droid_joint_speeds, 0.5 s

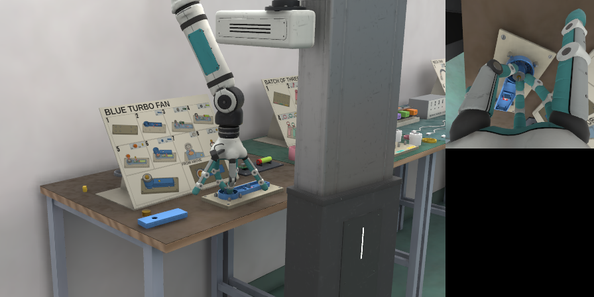R joints -33 78 129 0 -27 57, 234 114 41, 0 0 -100, 91 -41 0, 17, tips 0 -18 146, 100 -32 140, 9 13 146, -9 13 147, -100 -33 140. Torso joints 969. Base. Camera -951 1024 518, 78 -58 -24, -60 -80 1

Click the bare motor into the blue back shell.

[0.00, 0.06, -0.06, 0.00, 0.00, 0.00, 0.99, 0.000, 0.000, 0.000, 0.000, 0.000, 0.000, 0.000, 0.000, 0.000, 0.001, 0.002, 0.001, 0.000, 0.000, 0.000, -0.001, 0.000, 0.000, 0.000]
